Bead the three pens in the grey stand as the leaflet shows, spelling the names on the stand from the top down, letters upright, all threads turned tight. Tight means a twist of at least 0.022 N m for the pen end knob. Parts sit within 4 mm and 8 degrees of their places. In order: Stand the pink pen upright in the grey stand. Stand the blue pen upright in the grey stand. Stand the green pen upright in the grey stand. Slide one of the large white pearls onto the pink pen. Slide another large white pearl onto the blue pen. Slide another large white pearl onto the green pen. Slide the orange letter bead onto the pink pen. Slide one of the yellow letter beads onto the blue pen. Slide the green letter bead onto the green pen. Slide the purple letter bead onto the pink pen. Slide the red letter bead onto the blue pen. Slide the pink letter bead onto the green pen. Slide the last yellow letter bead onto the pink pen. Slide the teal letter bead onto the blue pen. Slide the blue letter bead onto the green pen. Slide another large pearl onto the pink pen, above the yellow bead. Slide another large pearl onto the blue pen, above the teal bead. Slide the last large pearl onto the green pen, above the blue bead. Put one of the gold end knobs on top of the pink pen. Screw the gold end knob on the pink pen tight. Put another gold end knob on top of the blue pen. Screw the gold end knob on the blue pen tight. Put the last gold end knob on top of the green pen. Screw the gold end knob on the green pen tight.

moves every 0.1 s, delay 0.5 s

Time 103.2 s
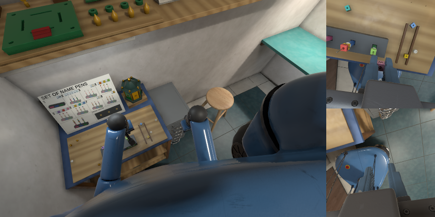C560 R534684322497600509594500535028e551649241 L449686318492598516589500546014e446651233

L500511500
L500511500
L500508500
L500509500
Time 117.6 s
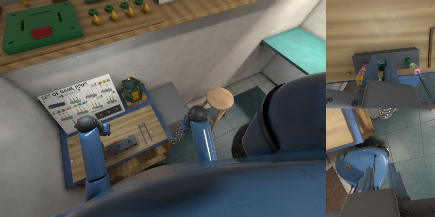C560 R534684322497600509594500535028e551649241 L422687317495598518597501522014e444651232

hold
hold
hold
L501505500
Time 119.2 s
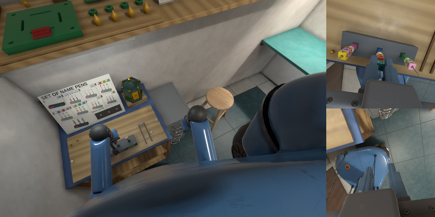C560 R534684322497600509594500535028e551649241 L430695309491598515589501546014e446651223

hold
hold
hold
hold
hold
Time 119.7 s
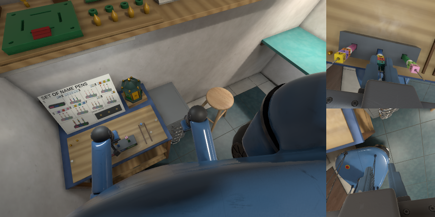C560 R534684322497600509594500535028e551649241 L430698309491598515589500546014e446651222

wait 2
L496499508
L492500517500499500500
L495503527500495500500
L502507534500490500500
L517513536500482500500
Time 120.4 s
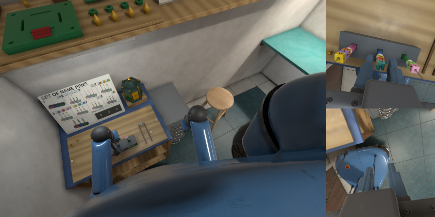C560 R534684322497600509594500535028e551649241 L430698309491598515589500546028e446651222

L532517535500476500500
L539519534501473500500
L540519533501472500500
L540520533500472500500
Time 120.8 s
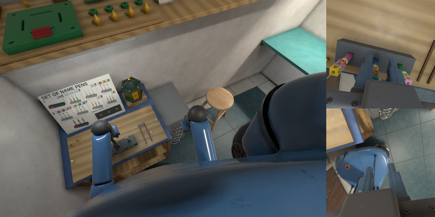C560 R534684322497600509594500535028e551649241 L428699318491598515586500551028e445652229

L539520532500472499500
L535519529501475499500
L529517524501480500500
L519516515501487500500
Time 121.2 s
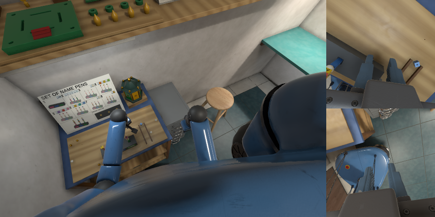C560 R534684322497600509594500535028e551649241 L442707333486598511562501578028e446650245

L509514506501494499500
L502508501
hold
L499500499
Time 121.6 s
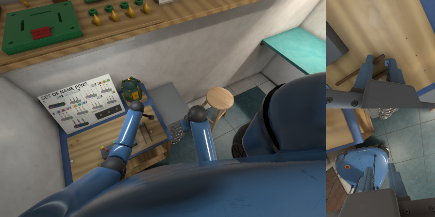C560 R534684322497600509594500535028e551649241 L458715347482598504527501596028e453643265

hold
L500501500
L501507500
L501513499
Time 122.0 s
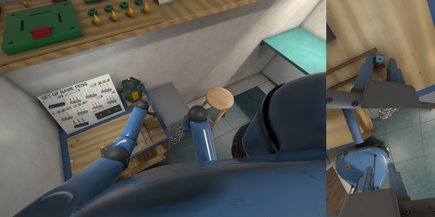C560 R534684322497600509594500535028e551649241 L462720350482598503518500598028e456638273

L500513499
L500510500500500500483
L500506500
L500502500
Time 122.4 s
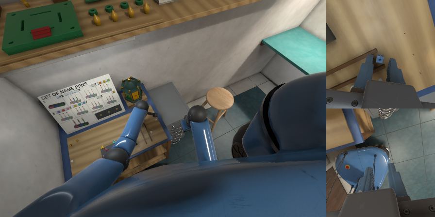C560 R534684322497600509594500535028e551649241 L462721350483598504519500598028e456638273

hold
hold
hold
L500501498499500500496
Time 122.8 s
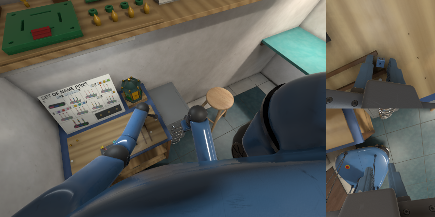C560 R534684322497600509594500535028e551649241 L462726349482598503519500598028e456637275

hold
L500501499
L500499499
L500491499
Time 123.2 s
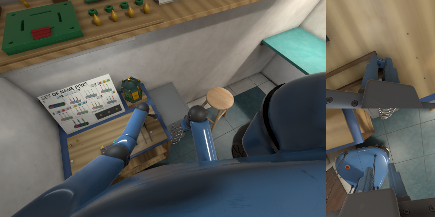C560 R534684322497600509594500535028e551649241 L462726350482598504519499598014e456636276

L499480498500502500500
L495472490500510500500
L491468482500517500500
L489464476500522500500
L487460472500527500500
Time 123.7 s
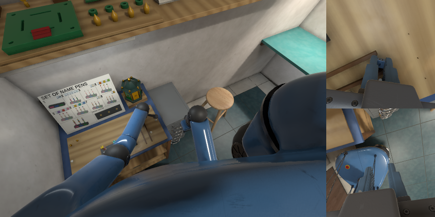C560 R534684322497600509594500535028e551649241 L462726349482598503519500598014e456636276

L485457468499531501500
L484454466499533501500
L484455465499532501500
L483463465499527501500
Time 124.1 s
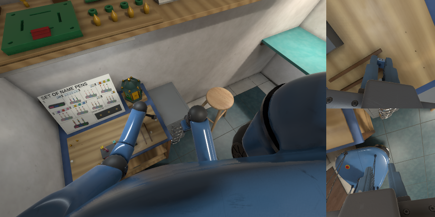C560 R534684322496600509594500535028e551649241 L460715345483598506532500595014e453643265

L484474467499520500500
L488486474499511500500
L492494482
L496499491
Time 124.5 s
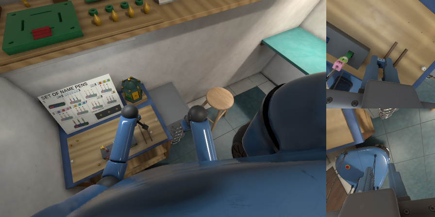C560 R534684322497600509594500535028e551649241 L454696332488598513570499572014e449649247

hold
hold
hold
L499504500
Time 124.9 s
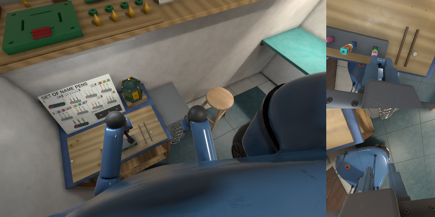C560 R534684322497600509594500535028e551649241 L447684319492598516588500547014e446651234

L499509500
L499510500
L500509500
L500511500
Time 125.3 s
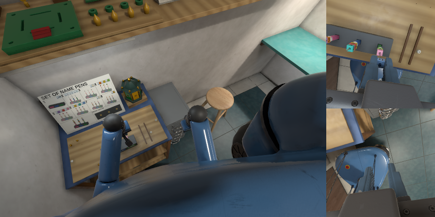C560 R534684322497600509594500535028e551649241 L446684316491598515588500547014e446651232

L500514500
L500517500
L500517500
L500510500
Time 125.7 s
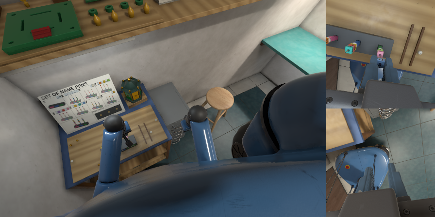C560 R534684322497600509594500535028e551649241 L446687316491598515588500547014e446652231

L500503500
hold
hold
L500499500500500500514
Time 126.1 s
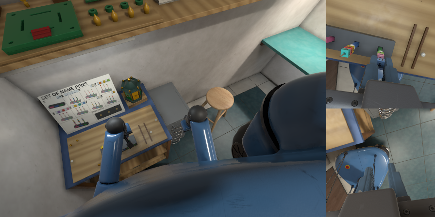C560 R534684322497600509594500535028e551649241 L446693316491598515588501547014e446652229

hold
hold
hold
hold
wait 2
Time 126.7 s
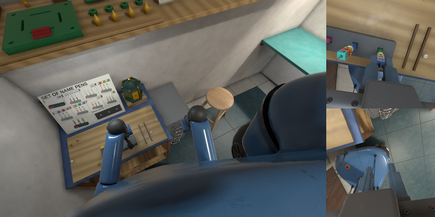C560 R534684322497600509594500535028e551649241 L446696316491598515588500547014e446652229

hold
L495499509
L492500520500501500500
L499505530500504500500
L511511537500508500500
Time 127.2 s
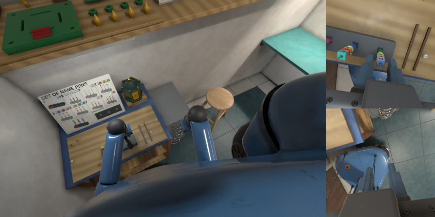C560 R534684322497600509594500535028e551649241 L446696316491598515588500547028e446652229

L528516538501512500500
L542520535501515500500
L548522533500516500500
L549522532500516500500
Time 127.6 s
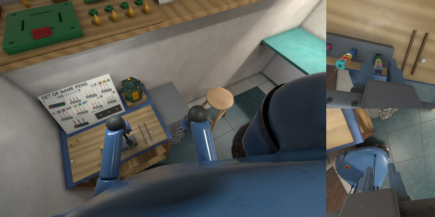C560 R534684322497600509594500535028e551649242 L444696322492598515589500546028e446651233

L549522533501517500500
L548522533501516499500
L544520530501515499500
L538519526501513499500
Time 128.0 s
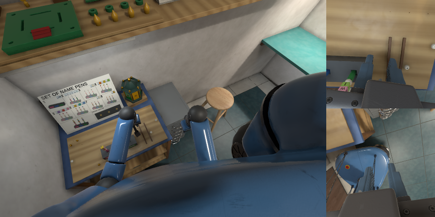C560 R534684322497600509594500535028e551649241 L458704338495598516596501528028e448649247

L526518516500509499500
L512516507500504500500
L504510502
hold
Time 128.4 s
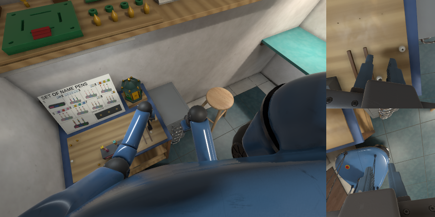C560 R534684322497600509594500535028e551649241 L479714353499598517600501504028e456643265

hold
hold
L500507499
L501514499
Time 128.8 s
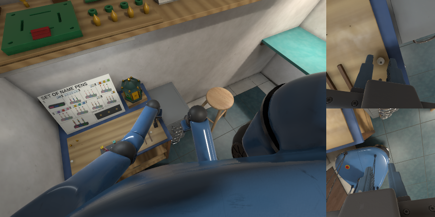C560 R534684322497600509594500535028e551649241 L488722359500599517600501493028e463633278

L501513500
L500510501500501500488
L500506500
hold
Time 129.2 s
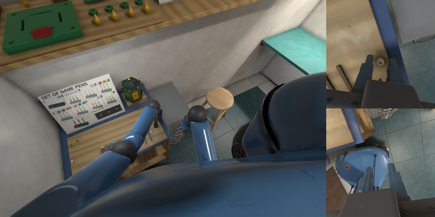C560 R534684322497600509594500535028e551649241 L488722359501598518600500493028e464633279

L500500500
hold
L500500500500500500497
hold
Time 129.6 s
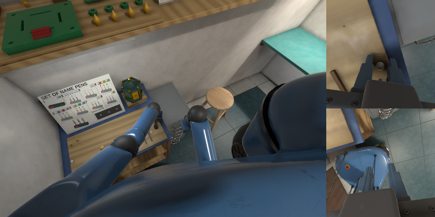C560 R534684322497600509594500535028e551649241 L488728359501598517600501493028e465629283

hold
hold
L500490500500500500497
L497480498
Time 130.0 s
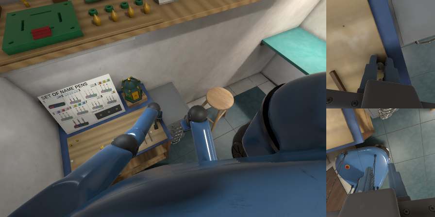C560 R534684322497600509594500535028e551649241 L488728359501598517600500493015e465629284

L489477491
L481477484
L474475479
L466471474500501500500
L461469470
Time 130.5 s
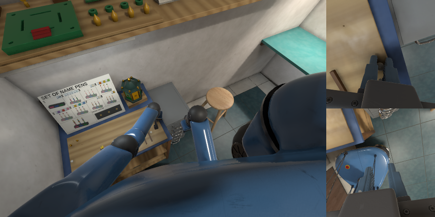C560 R534684322497600509594500535028e551649241 L488726359501598517600501493015e465630282

L459469469500501500500
L460468469
L460468469
L459469469499501501500
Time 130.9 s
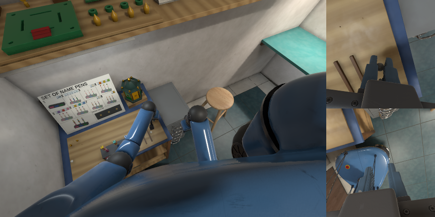C560 R534684322496600509594500535028e551649241 L481716353501598518600500493015e458641268

L458471468
L457476467499501500500
L455483465
L454490464500501501500
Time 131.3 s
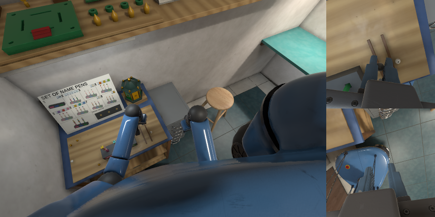C560 R534684322496600509594500535028e551649241 L464702340502598518600500491015e450648250

L453496463500501501500
L455499465499501501500
L461500469
L469501475
